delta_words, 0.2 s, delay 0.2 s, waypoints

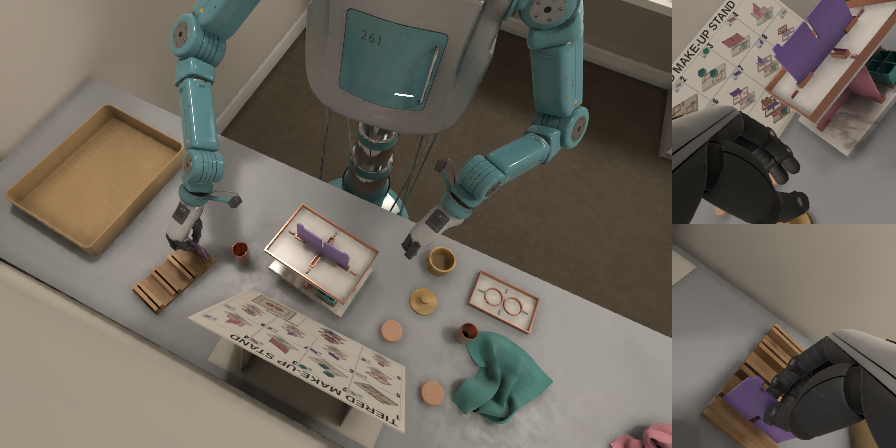R -294 929 398, 0 100 0, -66 0 -75, 0, tips 15 41 124, 25 55 125, 6 55 125. L 235 856 372, 0 100 0, 72 0 69, 18, tips 15 -30 124, 23 -63 125, 6 -63 125. Base. Camera 1009, 5 90 44, 100 -6 0

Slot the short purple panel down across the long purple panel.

R right 4 up 52 near 1 tipaway 0t501514495i498494498m500494497 L right 0 open 1t500500500i500500500m500500500 B500500500
